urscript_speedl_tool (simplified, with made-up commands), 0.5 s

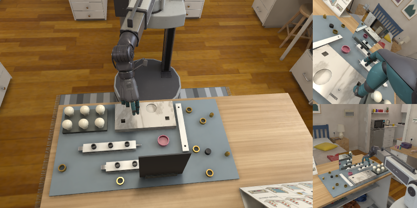R -61 803 541, 0 100 3, 23 3 -97, 80, tips 15 0 122, 23 94 122, 6 96 123, -9 32 78, -18 32 71. Base. Camera 973, 4 83 56, 100 -5 0

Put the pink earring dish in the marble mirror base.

speedl(in_tool([0.155, 0.193, 0.091, -0.02, -0.01, -0.06]), a=5)
rq_move(36)
set_thumb([0.000, 0.000, 0.000])
set_index([0.000, 0.000, 0.000])
set_middle([0.000, 0.000, 0.000])
set_ring([0.000, 0.000, 0.000])
set_little([0.000, 0.000, 0.000])
set_base([0.000, 0.000, 0.000])
